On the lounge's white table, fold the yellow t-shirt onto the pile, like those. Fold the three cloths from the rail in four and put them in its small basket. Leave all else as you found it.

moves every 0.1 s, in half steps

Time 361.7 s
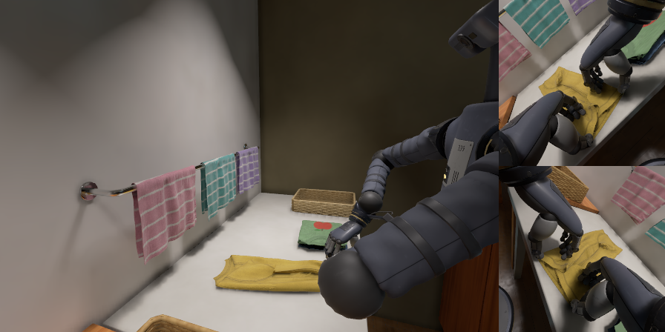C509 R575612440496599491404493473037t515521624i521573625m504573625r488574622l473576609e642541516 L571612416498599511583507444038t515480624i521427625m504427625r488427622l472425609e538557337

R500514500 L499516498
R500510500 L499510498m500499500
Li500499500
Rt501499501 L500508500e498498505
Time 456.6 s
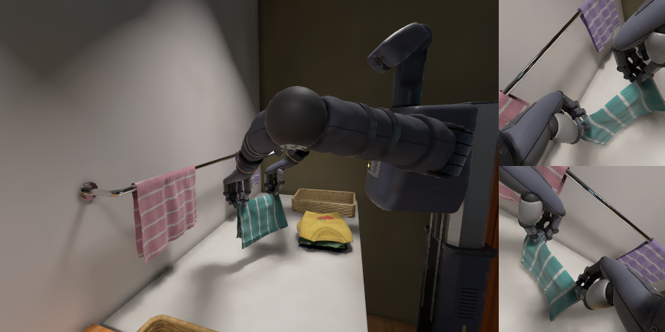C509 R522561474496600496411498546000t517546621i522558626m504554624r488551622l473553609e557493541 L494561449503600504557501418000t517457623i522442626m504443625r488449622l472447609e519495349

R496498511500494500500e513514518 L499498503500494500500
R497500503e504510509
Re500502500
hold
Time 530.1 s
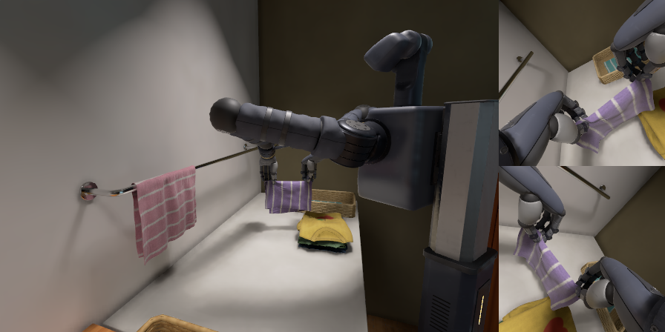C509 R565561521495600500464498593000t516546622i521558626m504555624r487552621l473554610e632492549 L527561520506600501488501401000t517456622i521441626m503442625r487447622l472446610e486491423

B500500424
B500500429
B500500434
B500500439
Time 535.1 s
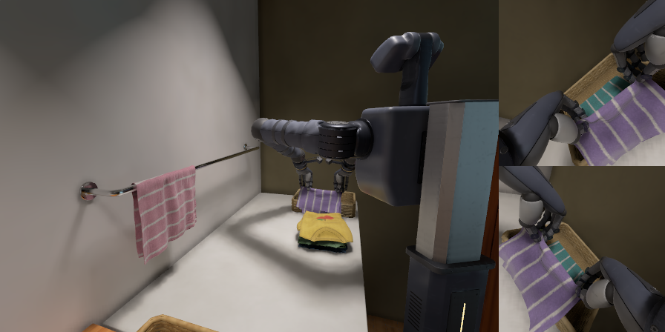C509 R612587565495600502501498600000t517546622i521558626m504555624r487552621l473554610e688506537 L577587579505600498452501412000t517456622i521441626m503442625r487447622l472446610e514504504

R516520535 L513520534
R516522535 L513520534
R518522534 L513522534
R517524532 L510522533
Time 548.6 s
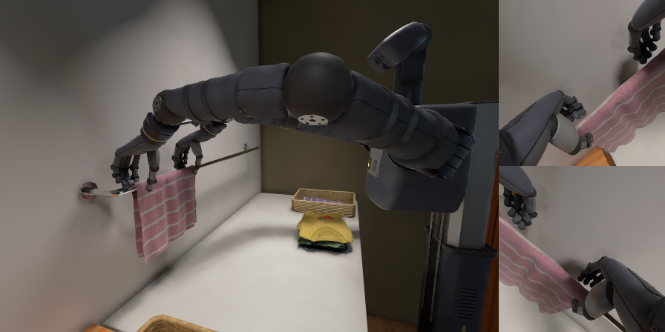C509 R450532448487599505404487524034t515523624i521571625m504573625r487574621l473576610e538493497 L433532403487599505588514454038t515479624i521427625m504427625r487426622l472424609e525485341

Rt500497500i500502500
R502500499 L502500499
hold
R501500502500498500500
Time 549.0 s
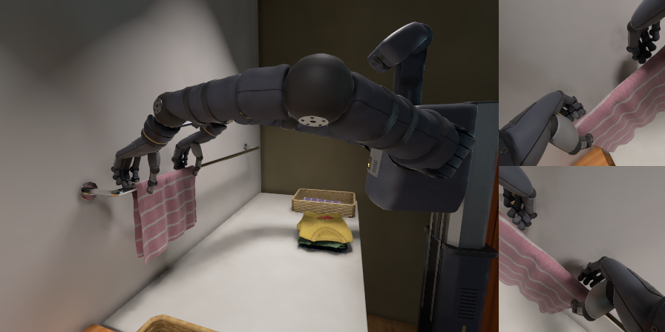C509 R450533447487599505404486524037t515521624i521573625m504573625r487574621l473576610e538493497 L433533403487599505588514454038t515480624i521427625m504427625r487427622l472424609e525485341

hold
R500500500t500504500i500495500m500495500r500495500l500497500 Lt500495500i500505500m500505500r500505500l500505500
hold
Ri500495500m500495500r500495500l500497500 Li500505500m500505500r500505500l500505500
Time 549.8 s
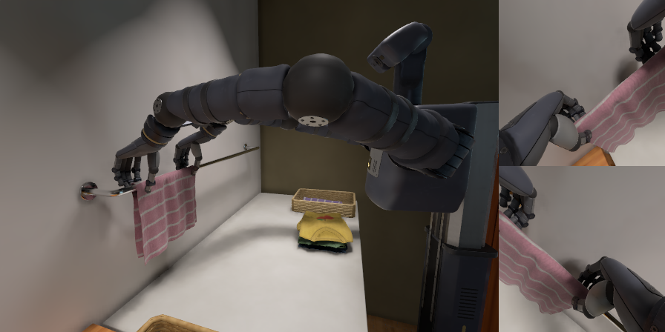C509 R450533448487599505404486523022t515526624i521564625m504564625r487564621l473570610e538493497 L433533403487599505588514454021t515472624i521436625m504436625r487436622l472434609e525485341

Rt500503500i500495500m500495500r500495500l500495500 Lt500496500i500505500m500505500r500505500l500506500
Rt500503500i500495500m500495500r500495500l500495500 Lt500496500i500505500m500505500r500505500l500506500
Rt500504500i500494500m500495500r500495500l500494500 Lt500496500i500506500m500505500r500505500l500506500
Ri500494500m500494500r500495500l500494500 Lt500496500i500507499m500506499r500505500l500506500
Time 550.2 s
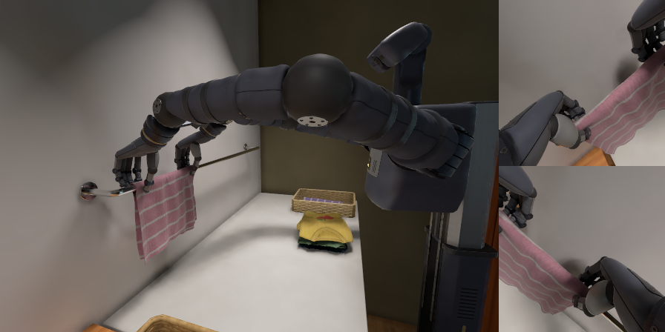C509 R450533448487599505404487523014t515530624i521559626m504558626r487558622l473564610e538493497 L433533403487599505588514454013t515468624i521440626m504440626r487441622l472441609e525485341

Rt500504500i500493499m500494499r500495500l499494500 Lt500495500i500508499m500506499r500506500l500506500
Rt500505500i500491499m500493499r500495500l500494500 Lt500494500m500507499r500507499l501506500
Rm500493499r500494500l500494500 Lt500498499i500504499m500507499r500507499l501506500
Rt500502500i499496499m500492499r500494499l500494499 Lm500508499r501508499
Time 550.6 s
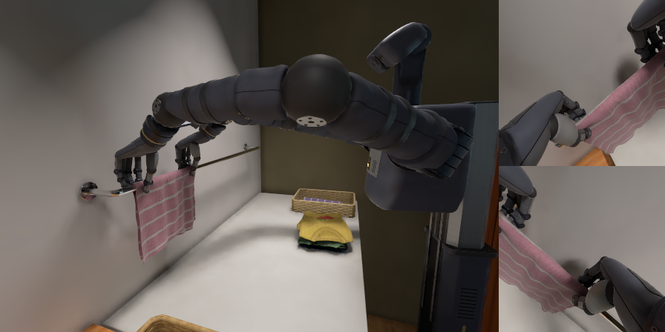C509 R450533448487599505404486523012t516529625i522558627m504555627r487554623l473556610e538493497 L433533403487599505588514454012t515469626i522441627m503443627r487445623l472448610e524485341

Rt500509498i499491497m500495498r501493499l500492499 Lt500492498i499506498m501504498r501504498
Rt500515496i499488496m501494496 Lt501486497i499508498m501504497r501505498
Rt501520495i499486496m501494496r501495498 Lt501481496i499510497m501505497r501506497
Rr501494497 Lt501481495i499511497m500506497r501505498
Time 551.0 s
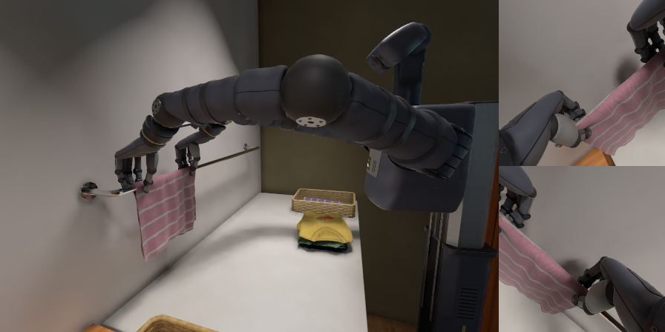C509 R449533448487599505404486523011t516529625i522557627m504555627r487553624l473549609e538493497 L433533403487599505588514454011t515469625i521442627m504444627r487445623l472449610e524485341

Li499512496
Rm500492497 Lt501481494
hold
hold
R505496498m501492496 L502496499
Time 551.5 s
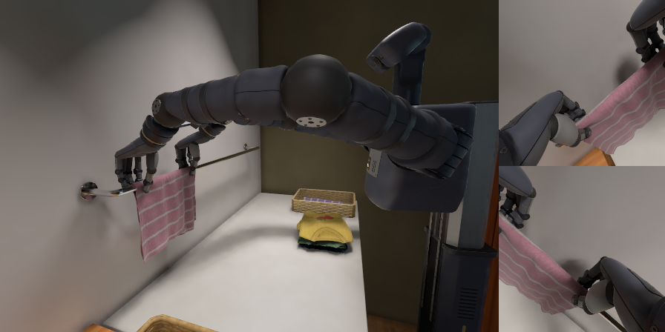C509 R449533448487599505404486523012t516529626i522557627m503554627r486553623l473549609e538493497 L433533403487599505587514454010t515468625i521442627m503444627r487445623l472449610e525486341

R502494499 L500494500
R502492499r501495498 L500492500
R502490499 L498490501
R502488499 L500488500
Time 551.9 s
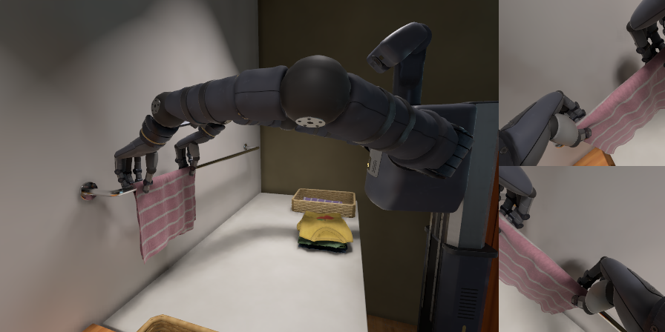C509 R449533448488599505404487523012t516528626i522556627m504554627r487552623l473549609e538493497 L432533403487599505588513454011t516469626i521443627m503444627r487446623l473450610e524486342

R504486498t500521494i499486495 L500486500
R505484498r501495498 L502484499
R505482498 L504482500r501505498
R505480498 L504478500
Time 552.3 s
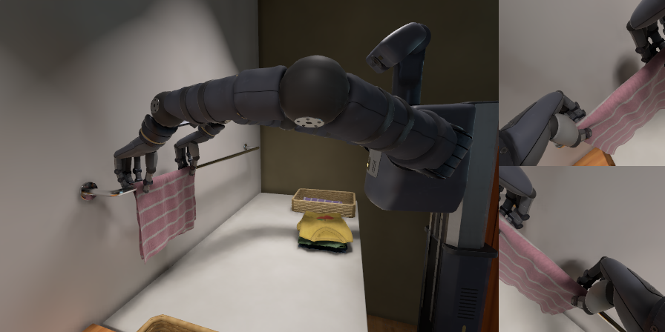C509 R449533448488599505404487523012t516527626i523555627m504553627r487551623l473549609e538493497 L432533403488599504588513454011t516470626i521443626m503445627r487446623l473450610e524486342

R507480497 L504476500
R510480498 L506474499
R510478498 L508472499
R513478499 L509472500
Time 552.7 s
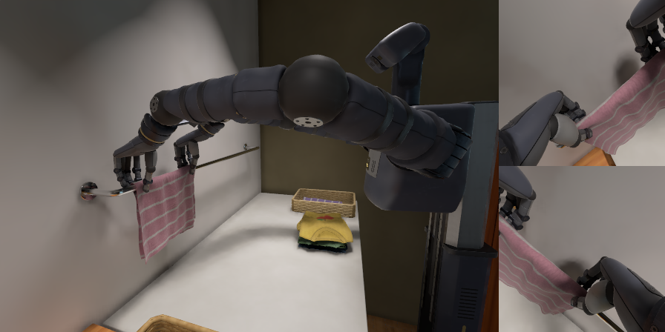C509 R449531448487599505404487523015t516525626i523556627m504554627r487551623l473549609e538492497 L432532403488599504588513454013t517471626i521443627m503444627r487447623l473450610e524485341

R513480499 L511474500
R511490500 L511478500m501508496
R505506502t501512497i498493498m500497499 L506494499
R498508501t501513496m500496499 L497508499
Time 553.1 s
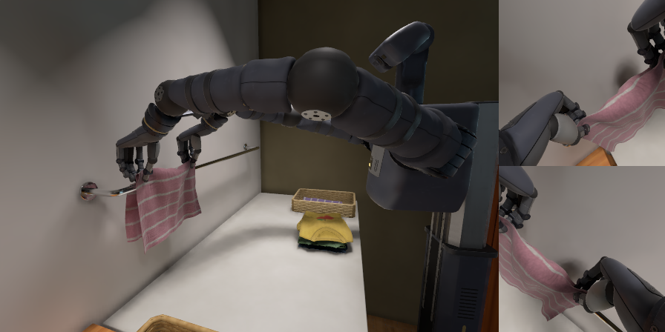C509 R451527447487599505404486523000t515535624i522549625m504550625r488547621l473549609e538491496 L434527403486599505588515454000t516462624i521447625m504448625r488451621l473450610e525484341

R496504502t501514495i498492497 L497506499
R500502500 L502502499
R503500501t502515495m501496498 L504498498
R503498501i500492497 L502496499
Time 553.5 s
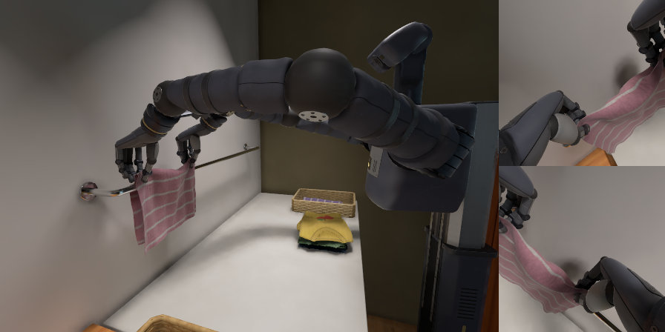C509 R451527447487599505404486523000t515535624i520549625m504550625r488547621l473549609e538490496 L434527402487599505588514454000t516462624i521447625m504448625r488451621l473450610e525484341

R500494500 L500494500
R500492500 L502492499
R502490499 L502490499
R504486500 L504486498
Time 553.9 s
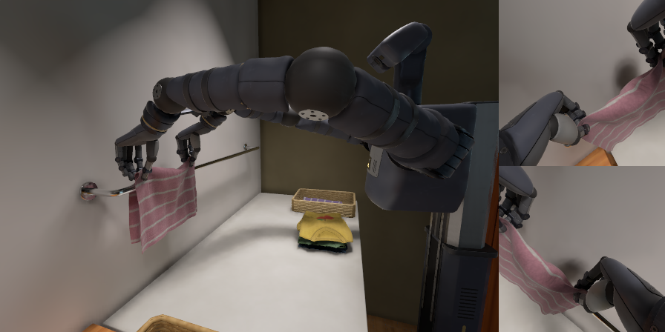C509 R451526447487599505404487523000t515535624i521549625m504550625r488547621l473549609e539490496 L434526402487599505588514454000t516461624i521447625m504448624r488451621l473450610e525483341

R504486500 L503486501
R502490499
L500496500
hold
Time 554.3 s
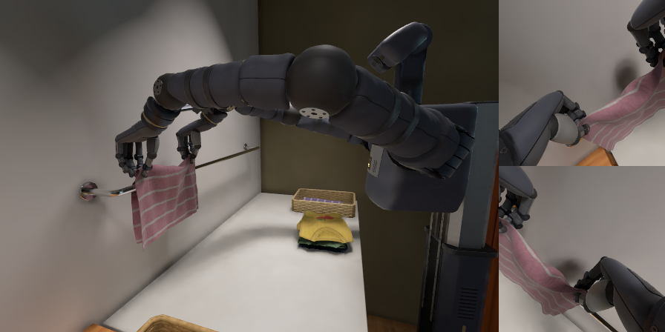C509 R451524447487599505404486523000t515535624i521549625m504550625r488547621l473549609e539489496 L434524402487599505588514454000t516461624i521447625m504448624r488451621l473450610e526483341

hold
hold
hold
hold
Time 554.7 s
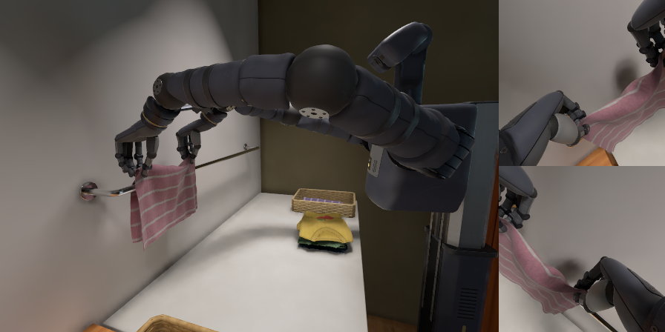C509 R451524447487599505404486523000t515535624i521549625m504550625r488547621l473549609e539489496 L434524402487599505588514454000t516461624i521447625m504448624r488451621l473450610e526483341

hold
hold
hold
hold
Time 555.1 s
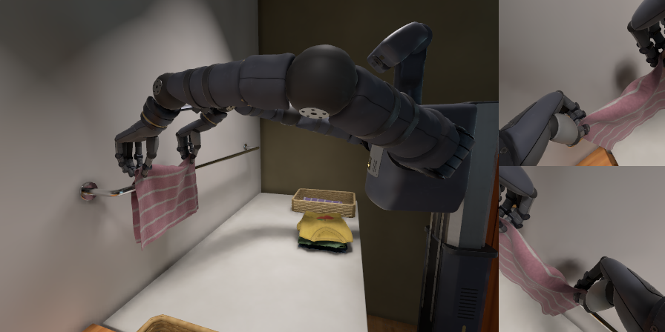C509 R451524447487599505404486523000t515535624i521549625m504550625r488547621l473549609e539489496 L434524402487599505588514454000t516461624i521447625m504448624r488451621l473450610e526483341

hold
hold
hold
hold
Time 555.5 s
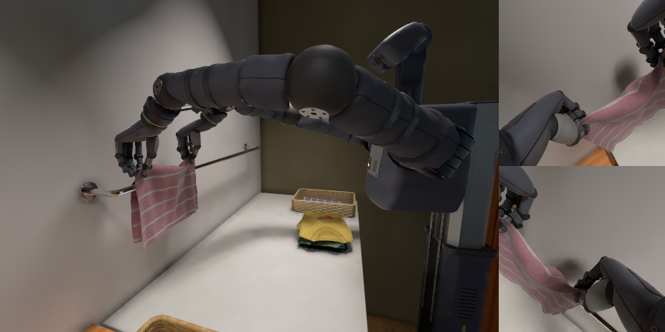C509 R451524447487599505404486523000t515535624i521549625m504550625r488547621l473549609e539489496 L434524402487599505588514454000t516461624i521447625m504448624r488451621l473450610e526483341

R503486501 L502486499
R503470501501500502500t502521493i499490496m500494497r500499500 L502472499501500502500t501483493i499510496m500504498r500501499l500501499
R506452499t502522492i498489495 L505452498t501482493i499511496e509480500
R510442498502500504500m500493497 L509440496502500504500t502481493e511474500
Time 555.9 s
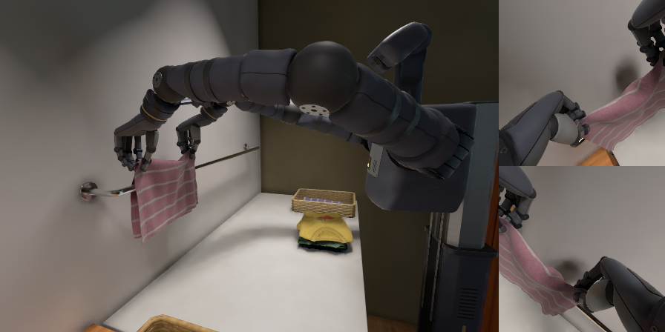C509 R451518447487599505404486523000t515536625i522549625m504549625r488546621l473549609e539486495 L434519402486599505588515454000t516461624i520447626m504449624r488452620l473451609e527481341

R512436497t502522492i498488495r501498499 L511434495e513476499
R514436496502500504500 L513436494501500502500e511480500
R514436496 L513436494501500502500i500513495e513480499
R515438495501500502500 L514438492501500502500m501505499e514480496
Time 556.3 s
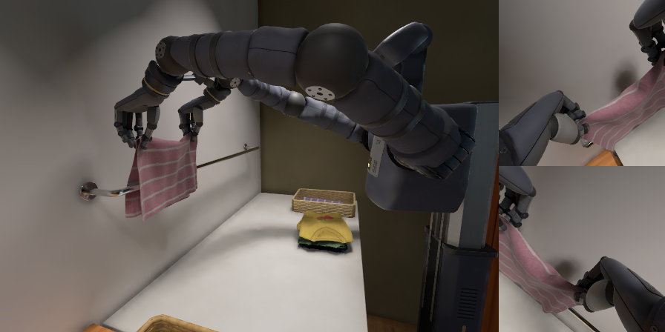C509 R454505446484599506404483523000t515536625i521549625m504549626r488545620l473549609e542480494 L437505401484599506587517454000t516460624i521446626m504449624r488452620l473451609e529476341

R517438494r500501500 L517438490501500502500m501505498e514478496
R523438492501500502500 L520438491501500502500t501481492e515480495
R527444488501500502500 L527442488e517482490
R535454486501500502500 L535452484501500502500e524484480
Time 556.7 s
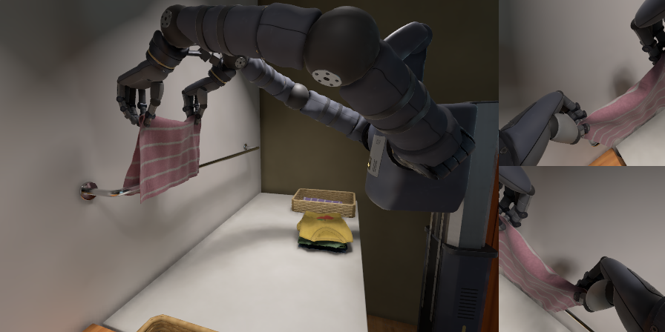C509 R459492445483598507404482523000t515536625i521549625m504549626r488546620l473549609e544473492 L441492399483598507587518454000t516460624i522447626m504449625r488452620l473451609e532472339

R546474486501498502500 L547474483501498502500
R554494489500494500500e516482539 L557496485500494500500
R557506496500494500500 L564506491499492498500
R555510501500494500500 L565510497500494500500
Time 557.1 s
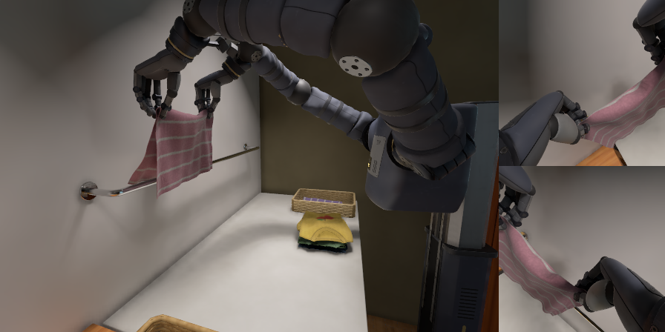C509 R471490442481598507404481519000t515536625i521549625m504549626r488546620l473549609e548469501 L454489395482598506589519458000t516460624i522447626m504449625r488452620l473451609e541471329

R549512506500492500500 L564512500500494500500
R543516511499492498500 L560516501499492498500e530500469
R537526514499490498500 L557524505499490498500e527498477
R532532518499488498500 L553534511499490498500e520500482
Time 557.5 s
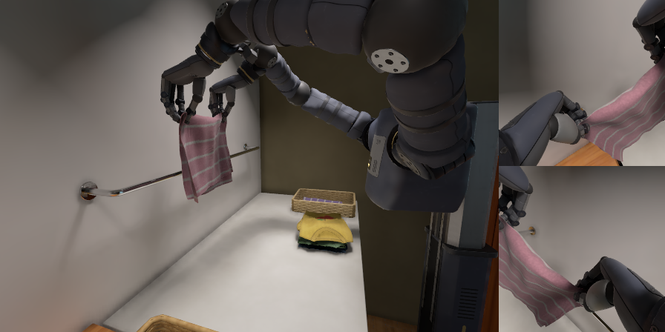C509 R479493444481598505403481514000t515536625i521549625m504549626r488546620l473549609e549470508 L465493396481598505591519463000t516460624i522447626m504449625r488452620l473451609e546471324

R527540521499488498500 L549540515499490498500
R525544522499490498500 L543542518499490498500
R522546521499490498500 L540546519499492498500
R521546521499490498500 L539548518499492498500
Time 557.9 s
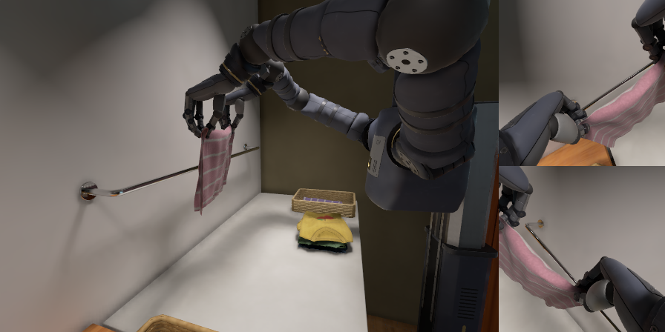C509 R484502449481598503402481506000t515536625i521549625m504549626r488546620l473549609e550475519 L475502400482598503593518469000t516460624i522447626m504449625r488452620l473451609e548472322

R519548522499492498500e510522542 L537550518499492498500
R517548523499492498500 L538548520499494498500
R517544523499492498500 L533544520499494498500e498494505
R514540520499494498500 L530540517
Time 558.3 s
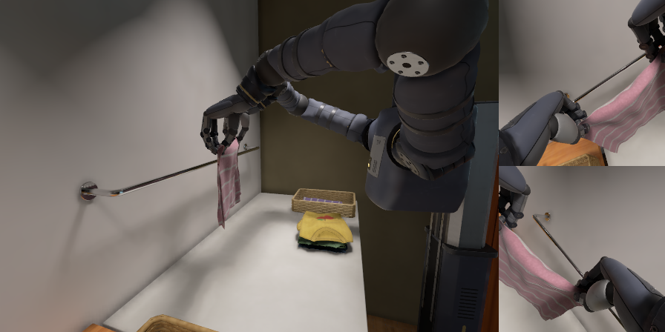C509 R488512453482598502402482500000t515536625i521549625m504549626r488546620l473549609e552480527 L483512404483598502595517474000t516460624i522447626m504449625r488452620l473451609e548472322

R509530516499496498500 L522530514500496500500
R507522510 L515520509
L508510503
hold
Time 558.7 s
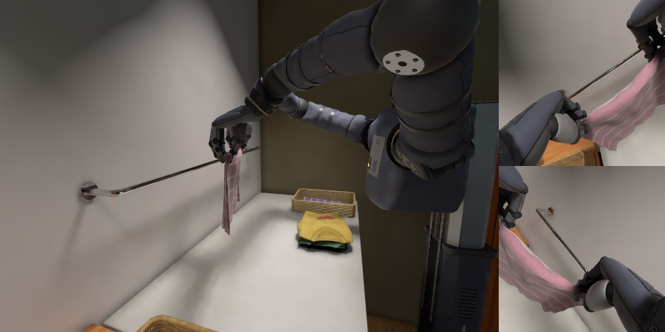C509 R490517456483599501401483498000t515536625i521549625m504549626r488546620l473549609e553484531 L486517406482598502595517476000t516460624i522447626m504449625r488452620l473451609e547472323

hold
R500500500
hold
hold
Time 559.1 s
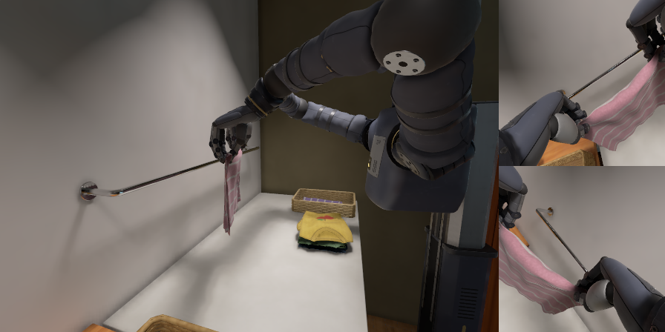C509 R489517456483599501401483498000t515536625i521549625m504549626r488546620l473549609e553483531 L486517406483598502595517476000t516460624i522447626m504449625r488452620l473451609e547472323

hold
hold
hold
hold
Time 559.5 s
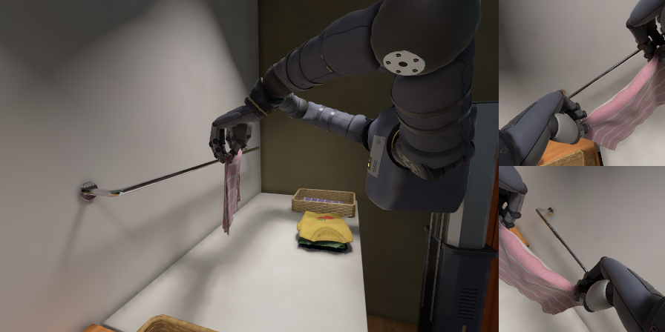C509 R489517456483599501401483498000t515536625i521549625m504549626r488546620l473549609e553484531 L486517406483598502595517476000t516460624i522447626m504449625r488452620l473451609e547472323

R500500500501498502500
hold
R501500502500500500500
hold
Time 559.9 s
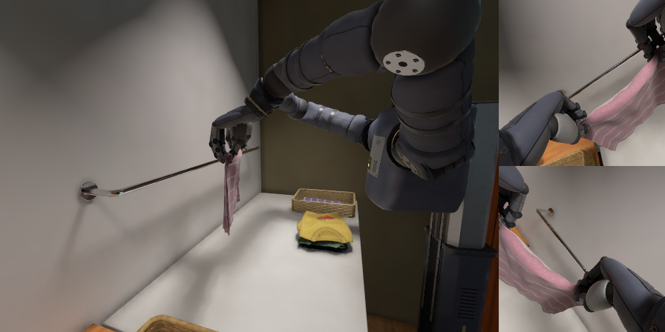C509 R489517456482598501402482498000t515536625i521549625m504549626r488546620l473549609e553484531 L486517406483598502595517476000t516460624i522447626m504449625r488452620l473451609e547472323

hold
hold
hold
hold
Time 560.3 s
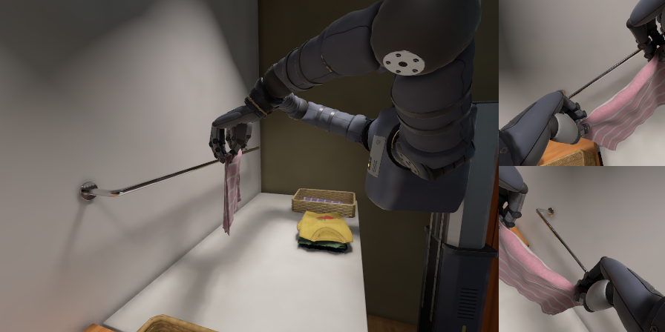C509 R489517456483598501402483498000t515536625i521549625m504549626r488546620l473549609e553484531 L486517406483598502595517476000t516460624i522447626m504449625r488452620l473451609e547472323

hold
hold
hold
hold
R507504501501498497500 L508506503499498498500
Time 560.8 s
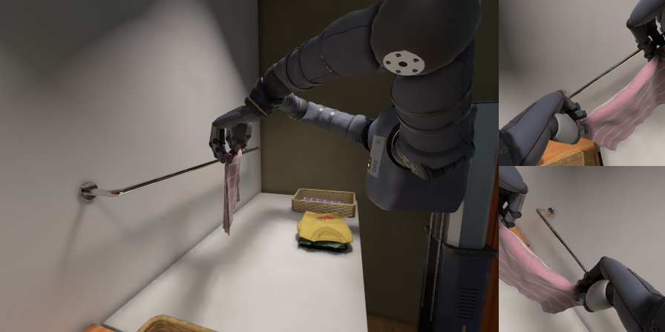C509 R489517456483598501402483498000t515536625i521549625m504549626r488546620l473549609e553484531 L486517406483598502595517476000t516460624i522447626m504449625r488452620l473451609e547472323

R513512505500496496500 L518512505498496496500
R520520511499496494500 L528518509499494492500
R524524513500494491500 L535524515500494489500
R526526514501492488500 L540528515500492489500
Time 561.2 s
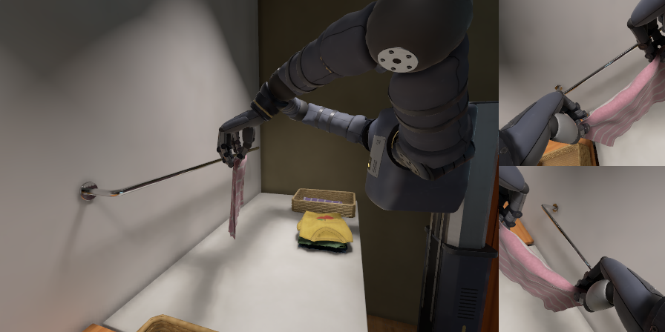C509 R493521458487599501401487494000t515536625i521549625m504549626r488546620l473549609e554486534 L492521408488599501597512479000t516460624i522447626m504449625r488452620l473451609e546471325

R526528514500492489500 L539528513500492489500e496486515
R525528513500492489500 L538528511501492488500e496486515
R527528512499492487500 L538526511501492488500
R527528512501492487500 L539528513499492487500
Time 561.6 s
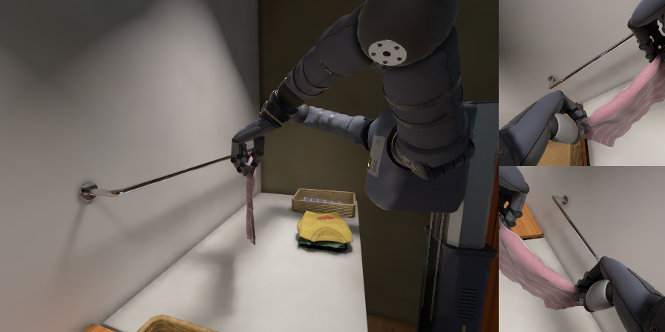C509 R499527461496600500401496488000t515536625i521549625m504549626r488546620l473549609e556489539 L500527410496600501599504485000t516460624i522447626m504449625r488452620l473451609e545468328

R525528513501492487500 L537530514499492487500
R524530515501492488500e513510518 L535530515501492487500
R524530515500492489500e512512517 L535530515501492487500
R526530514501492487500e512512517 L536530512501492487500
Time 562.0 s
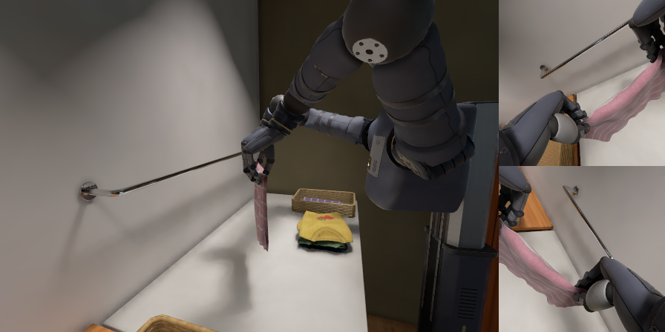C509 R505533464504600501402504483000t515536625i521549625m504549626r488546620l473549609e558492542 L508534414505600501600495491000t516460624i523447626m504449625r488452620l473451609e542467332

R525532513500492485500 L536530512501492487500
R524532513500490485500 L534532513501492487500
R524532513501490487500 L533534514501492487500
R524534513501494488500 L531534515500492489500
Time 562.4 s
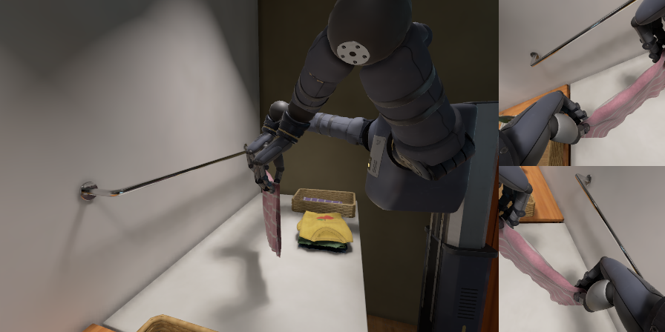C509 R511540467515599502404515476000t515536625i521549625m504549626r488546620l473549609e561495546 L516540416515599502599485497000t516460624i523447626m504449625r488452620l473451609e538466337

R526536514500496491500 L532534516500496491500
R526534514500496491500 L533534516500498491500e485496529
R524534515500498491500 L533534516502498490500
R524534515502498490500 L532534516502496490500
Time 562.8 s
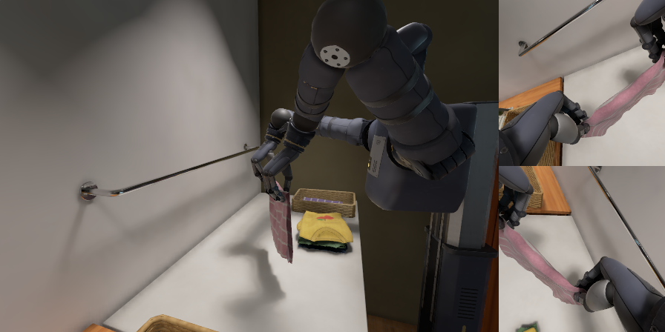C509 R516548470521598503406521474000t515536625i521549625m504549626r488546620l473549609e563499549 L523548420521598503598479500000t516460624i523447626m504449625r488452620l473451609e534466343

R524534515502496490500 L532534516500496491500
R524536513502496490500 L531536515500496491500
R522538514500496491500 L528538514502496490500
R518542511501496488500 L523542512503496488500
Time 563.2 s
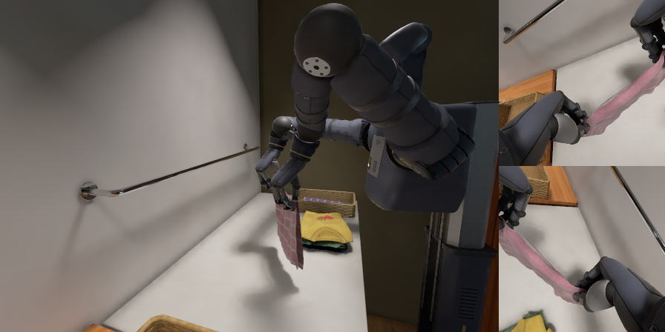C509 R521556473528596505408528471000t515536625i521549625m504549626r488546620l473549609e565503551 L530556423528596505596472503000t516460624i523447626m504449625r488452620l473451609e529468349

R513544509503496488500e502512504 L517544508502496486500
R503546503 L504546505e480520518
R493548499501498497500 L494548501
R486548498 L486548498
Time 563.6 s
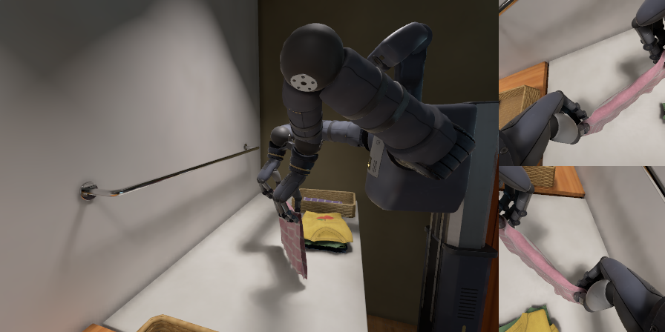C509 R523565474534594507411534470000t515536625i521549625m504549626r488546620l473549609e564507551 L531565425534594506594466504000t516459624i523447626m504449625r488452620l473451609e525473353

R479546498 L480546496
R473542495 L473542495
R471538494498500501500 L469538494e486538493
R464534494499500503500 L466534493499500503500e486546489
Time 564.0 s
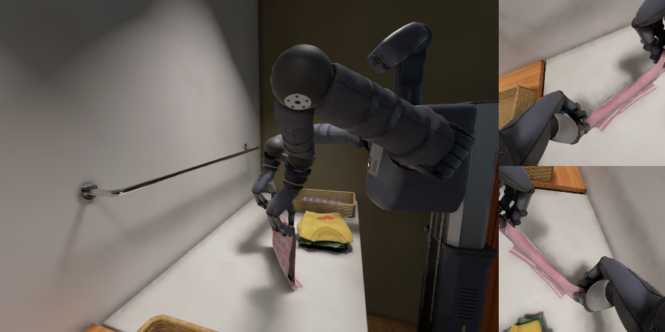C509 R517575473534594506411534470000t515536625i521549625m504549626r488546620l473549609e562512549 L526575424534594506594466504000t516459624i523447626m504449625r488452620l473451609e521480353

R462532493 L462530493e490544487
R462530493499502503500 L462530493500500504500e492542482
R464532494500502504500 L462532493e493546484
R464534494500500504500 L464534494e493538490
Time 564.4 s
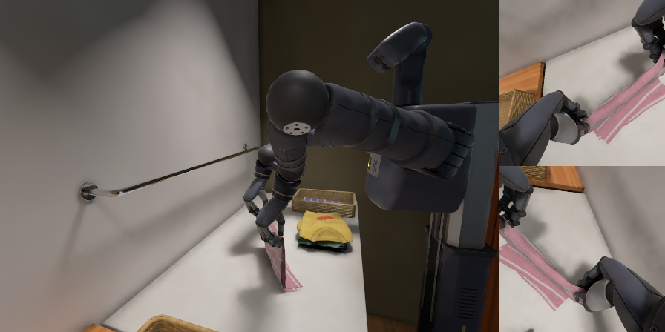C509 R509582472532595506410532470000t515536625i521549625m504549626r488546620l473549609e558516545 L518582422532595506595468504000t516459624i523447626m504449625r488452620l473451609e519490349

R464534494 L464534494499500503500e494530496
R465534496499500503500 L464534494e495536494
R464534494 L464534494e497544488
R464534494499500503500 L466534493502498504500
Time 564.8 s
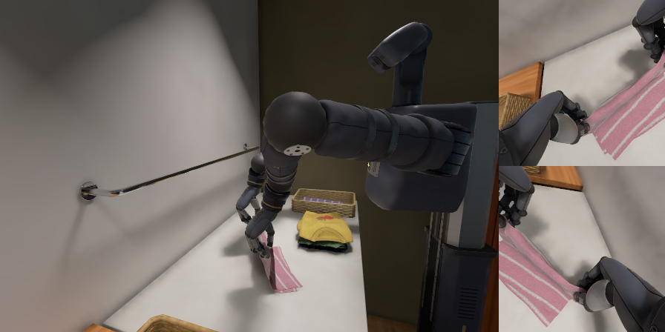C509 R502589471531595505410531470000t515536625i521549625m504549626r488546620l473549609e554520541 L510589421531595505595469504000t516459624i523447626m504449625r488452620l473451609e518498348

R466534493500500504500 L466534493
R467534495 L466534493500500504500
R464534494500500504500 L465534496
R464534494 L465534496499500503500
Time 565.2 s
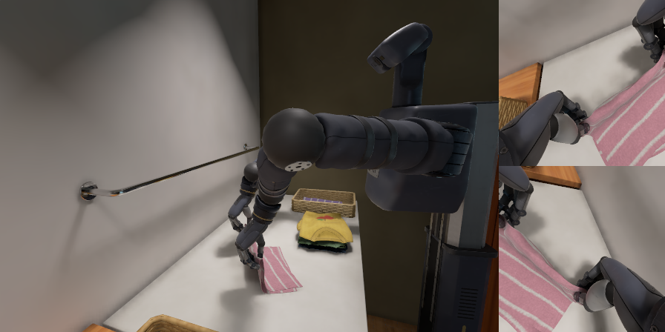C509 R494596469528596505409529469000t515536625i521549625m504549626r488546620l473549609e551525536 L503596420529596505596471505000t516459624i523447626m504449625r488452620l473451609e517503348

R464534494500500504500 L464534494500500504500e497532503
R464534494500500504500 L464534492500500504500e499536494
R464534494498500505500 L464534492498500505500e498536501
R464532494499500507500 L464532494499500507500e496524506
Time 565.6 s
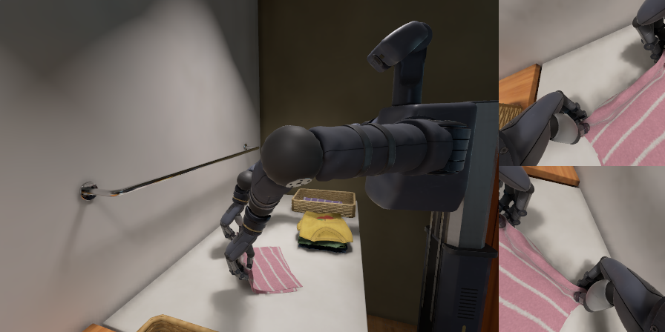C509 R486604468526597505408526469000t515536625i521549625m504549626r488546620l473549609e549529530 L495604418526596504596474505000t516459624i523447626m504449625r488452620l473451609e517510348

R464532494499500507500 L465532496499500507500
R464526494499500507500 L464526494501500506500
R471526494500500504500 L469526494500500504500
R476518496500500504500 L476518496500500504500
